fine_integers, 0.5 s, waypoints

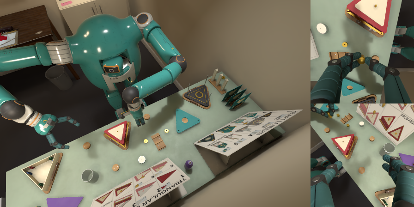R 398 -345 211, 38 44 -82, 76 -65 1, 97, tips 0 -57 145, 12 56 147, -12 57 146. L 450 -28 134, 1 0 -100, -100 6 -1, 8, tips 0 14 145, 12 -10 146, -12 -13 147. Base. Camera 831 -95 886, -49 22 -85, 48 88 -5
39809,-34544,21110,-25200,-11713,-8050,9653,0,-5726,14520,1152,5587,14666,-1151,5687,14622,44984,-2776,13394,-21527,22791,-51,811,0,1380,14509,1152,-1025,14621,-1151,-1258,14685,0,0,0

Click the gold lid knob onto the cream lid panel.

39787,-34544,21130,-25191,-11710,-8061,9658,0,-5766,14524,1152,5551,14657,-1151,5651,14627,40932,-16020,12676,-15553,27195,-129,0,0,-163,13843,1152,98,14127,-1152,177,14088,24,10,4
